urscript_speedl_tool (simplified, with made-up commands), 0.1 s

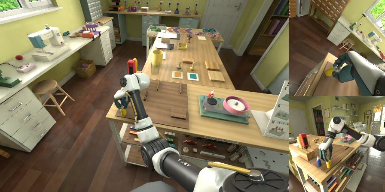R -122 544 484, 0 100 0, -96 0 27, 11, tips 15 36 124, 24 61 125, 6 61 125, -10 40 60, -21 40 54. Base. Head -23 42. Camera 617, 0 69 73, 100 0 0

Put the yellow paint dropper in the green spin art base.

speedl(in_tool([-0.001, 0.000, -0.050, 0.00, 0.00, 0.00]), a=5)
rq_move(255)
set_thumb([0.000, 0.000, 0.000])
set_index([0.000, 0.000, 0.000])
set_middle([0.000, 0.000, 0.000])
set_ring([0.000, 0.000, 0.000])
set_little([0.000, 0.000, 0.000])
set_base([0.000, 0.000, 0.00])
set_head([0.00, 0.00])
